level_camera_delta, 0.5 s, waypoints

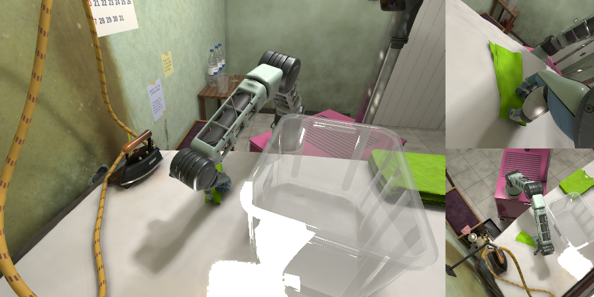R -43 513 498, 0 100 1, 45 -1 89, 33, tips 12 16 104, 17 62 105, 4 62 105, -10 63 103, -23 64 92. Camera 1327, -2 57 82, 100 3 0

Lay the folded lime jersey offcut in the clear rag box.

R501504502500500500491t500505500i500496500m500495500r500493500l500496500
